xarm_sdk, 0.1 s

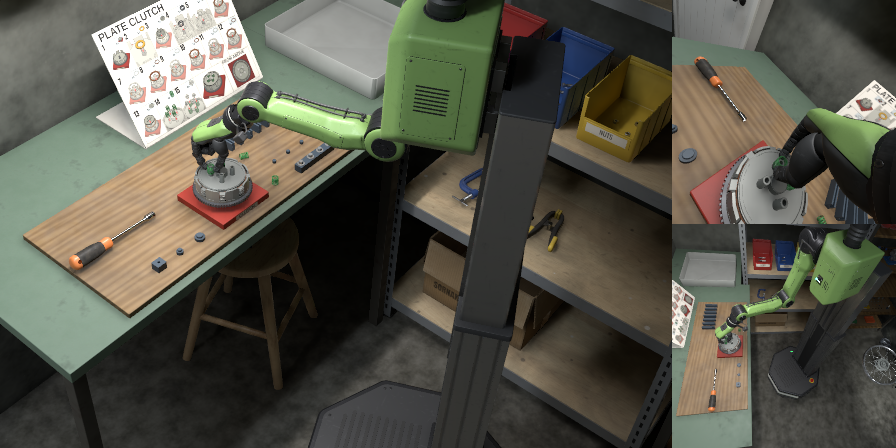R 541 -180 967, 2 0 -100, 100 -7 2, 4, tips 15 32 124, 16 59 125, 6 44 67, -10 41 59. Base. Camera -66 1321 2317, 15 -71 -69, -97 -24 4
arm.set_servo_cartesian([541.2, -179.8, 967.4, 178.8, -0.2, 85.8])
arm.set_gripper_position(39)
arm.move_thumb(14.7, 32.2, 123.8)
arm.move_index(15.7, 59.3, 125.2)
arm.move_middle(6.1, 43.9, 66.7)
arm.move_ring(-9.8, 41.4, 59.2)
base.move(0.0, 0.0, 0.0)

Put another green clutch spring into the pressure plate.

arm.set_servo_cartesian([541.3, -179.7, 966.6, 178.8, -0.2, 85.8])
arm.set_gripper_position(52)
arm.move_thumb(14.7, 30.2, 123.8)
arm.move_index(15.7, 61.3, 125.2)
arm.move_middle(6.0, 43.8, 66.4)
arm.move_ring(-9.8, 41.4, 59.1)
